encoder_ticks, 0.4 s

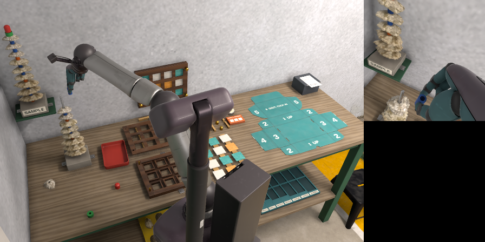R joints -9 27 6 51 -12 63 42, 681 144 412, 11 29 -95, 94 -35 0, 2, tips 15 35 124, 16 60 125, 7 45 63, -10 43 56, -22 42 51. Torso joints 621. Base. Camera -425 540 1152, 57 -52 -64, -67 -74 1
1942,2350,2117,2628,1915,2764,2521,2,15,35,124,16,60,125,7,45,63,-10,43,56,-22,42,51,621,0,0,2048

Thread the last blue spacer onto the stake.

1895,2429,2110,2506,1891,2809,2549,0,16,48,120,17,48,121,7,45,63,-10,43,56,-22,42,51,621,0,0,2048
